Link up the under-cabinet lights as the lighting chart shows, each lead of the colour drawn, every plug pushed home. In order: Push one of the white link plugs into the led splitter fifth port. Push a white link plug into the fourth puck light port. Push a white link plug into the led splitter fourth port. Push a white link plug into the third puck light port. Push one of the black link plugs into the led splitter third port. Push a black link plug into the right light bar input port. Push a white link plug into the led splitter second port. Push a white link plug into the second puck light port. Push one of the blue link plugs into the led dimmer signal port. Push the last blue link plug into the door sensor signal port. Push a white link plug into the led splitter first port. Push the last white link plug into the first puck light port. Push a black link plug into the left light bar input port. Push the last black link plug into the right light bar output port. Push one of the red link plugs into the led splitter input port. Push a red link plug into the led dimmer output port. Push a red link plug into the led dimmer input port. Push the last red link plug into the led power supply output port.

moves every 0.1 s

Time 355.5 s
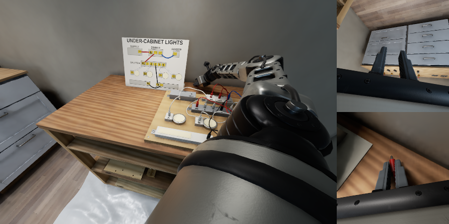C541 R549597436462568563586500552010e575534334 L342538225457582539432500426026e404514146 E448541

hold
hold
R500497499
R500492498498502500500
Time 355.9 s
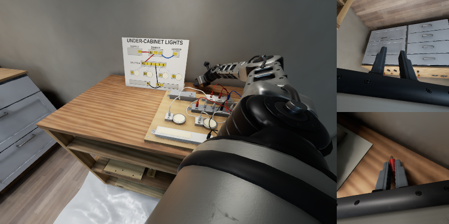C541 R549597436462568562586500552010e576534334 L342538225457582539432500426026e404514146 E448541

R501486496495505498500
R503482495493508497500
R503482492490513495500
R504482488485519494500
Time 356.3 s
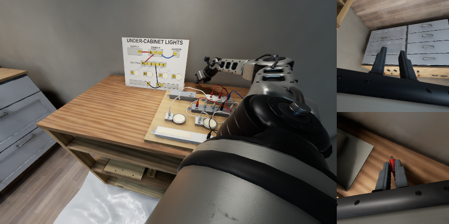C541 R550590433473576559591501541010e579534332 L342538225457582539432500426026e404514146 E448541

R503482484481524493500
R501483479477528494500
R498484475475529496500
R496485473474529499500
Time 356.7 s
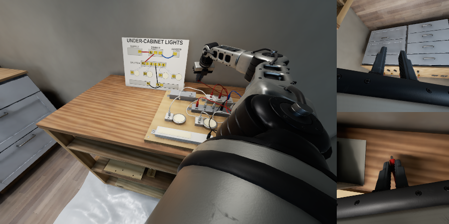C541 R551583425498593537600501504010e573532336 L342538225457582539432500426026e404514146 E448541

R494487471474529502500
R491488469475528505500
R489488468476528507500
R488488468476528510500
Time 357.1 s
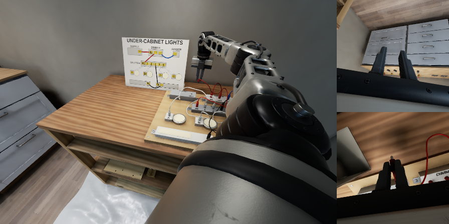C541 R548577412500600502592501462010e563528341 L342538225457582539432500426026e404514146 E448541

R487489469477528513500
R486490470479528515500
R484491471481528517500
R484494472482529519500
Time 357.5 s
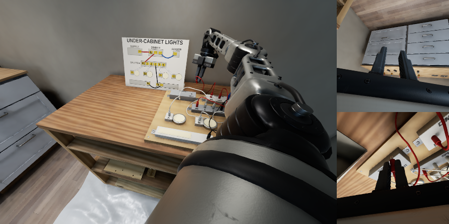C541 R542573400474594477569501427010e563528341 L342538225457582539432500426026e404514146 E448541

R485498474485528520500
R487503479488525520500
R489509484491521518500
R492515490494515513500
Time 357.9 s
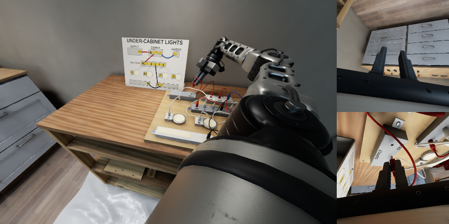C541 R536574391442578476538500407010e578532332 L342538225457582539432500427026e404514146 E448541

R496518495497509508500
R498516498499504504500
R500511499
R500505500
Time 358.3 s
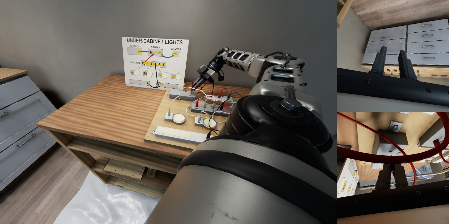C541 R535580389434572479530500405010e582533330 L342538225457582539432500426026e404514146 E448541

hold
hold
hold
R500501500
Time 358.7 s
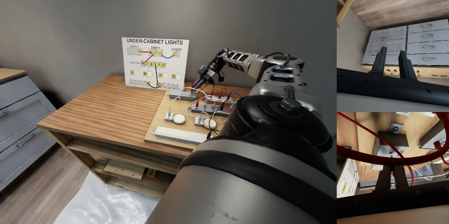C541 R535580389434572479530500405010e582533330 L342538225457582539432500426026e404514146 E448541

hold
R501503501500500501500
R501504501
R501506500
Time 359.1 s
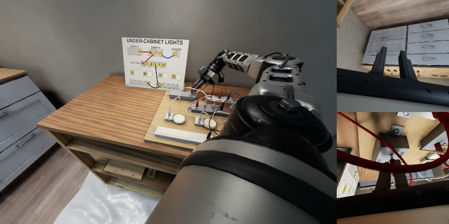C541 R536582389434572479530500405010e581533330 L342538225457582539432500426026e404514146 E448541

R500507500
R500509500
R501511500
R501512500
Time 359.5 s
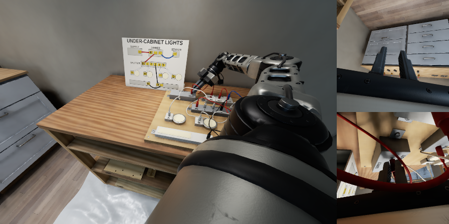C541 R536584390432571479530501405010e581533331 L342538225457582539432500426026e404514147 E448541

R501512500500500498500
R501511500
hold
hold
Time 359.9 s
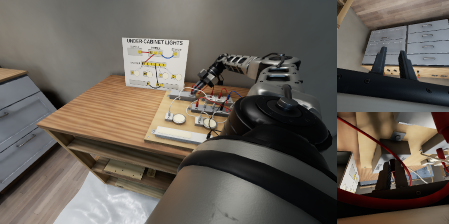C541 R536585390432570480530501405010e581533331 L342538225457582539432500426026e404514147 E448541

hold
R501505500
R500502500500500498516
R500501500500500498500
hold
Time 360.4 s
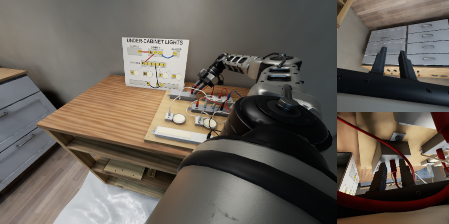C541 R536585389433571479530500405026e581533330 L342538225457582539432500426026e404514146 E448541

hold
hold
hold
hold
R503497501
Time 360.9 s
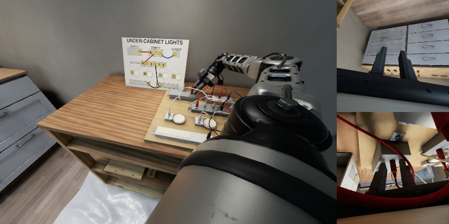C541 R536585389433572479530500405026e581533330 L342538225457582539432500426026e404513146 E448541

R505493501
R509487503
R512482504
R515479505
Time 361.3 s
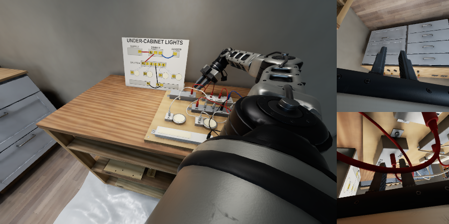C541 R540579391433572480530500405026e581533330 L342538225457582539432500426026e404513146 E448541

R516475505
R514471503500502500500
R509466501500506500500
R502459498500511500500
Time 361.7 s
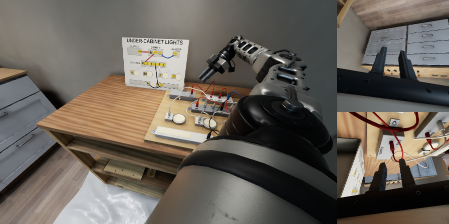C541 R545565392432572484524500403026e582532330 L342538225457582539432500426026e404514146 E448541

R495453495500514500500e516504485
R491451493500516500500e514506485
R490454492500517501500e512506488
R492465494500513501500
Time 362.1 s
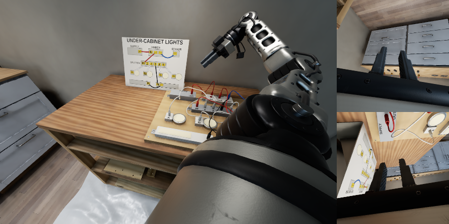C541 R542545389430572501500501400026e588534323 L342538225457582539432500427026e404513147 E448541

R495478496499508501500
R497489499499504500500
hold
hold
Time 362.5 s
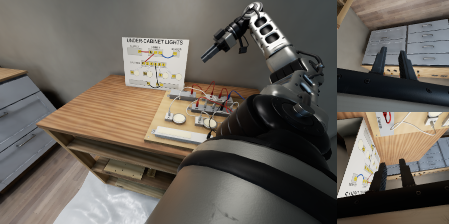C541 R541541388431572504495500400026e589534323 L342538225457582539432500426026e404513146 E448541

hold
hold
hold
hold
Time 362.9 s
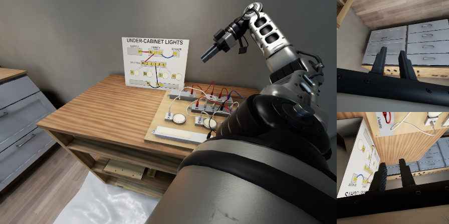C541 R541541388431572504495500400026e589534323 L342538225457582539432500426026e404513146 E448541

hold
hold
hold
hold
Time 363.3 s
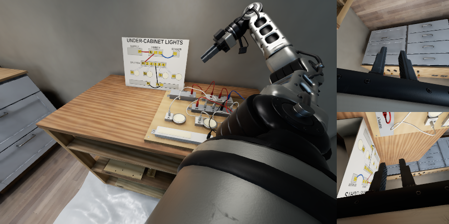C541 R541541388431572503495500400026e589534323 L342538225457582539432500426026e404513146 E448541

done
